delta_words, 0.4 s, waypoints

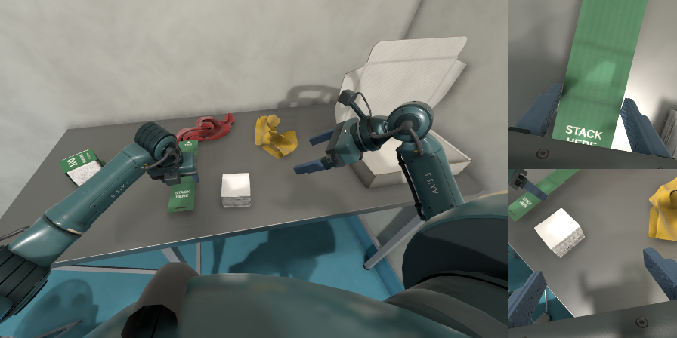R 133 340 378, -66 67 34, 46 1 89, 110. L -209 459 396, -6 95 32, 99 1 16, 67. Base. Camera 1315, 0 72 69, 100 0 0

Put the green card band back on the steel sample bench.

R right 0 L right 1 down 33 tipaway 0 close 3 B500500500
